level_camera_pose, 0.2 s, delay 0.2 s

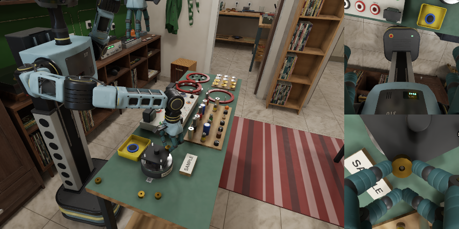R 13 577 626, 0 100 0, -66 0 75, 18, tips 19 -16 130, 19 18 130, -19 6 127, -19 -5 127. L -130 170 852, 0 100 0, -19 0 -98, 112, tips 19 66 131, 19 -66 131, -19 -66 131, -19 66 131. Base. Camera 680, 2 56 83, 100 -3 0
R503644407500600500434500575018t500500500i500500500m500500500r500500500 L468543463500600500481500402112t500500500i500500500m500500500r500500500 B500500500

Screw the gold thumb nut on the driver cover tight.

R504644402500600500541500591003t500505498i500491496m500497499r500502499
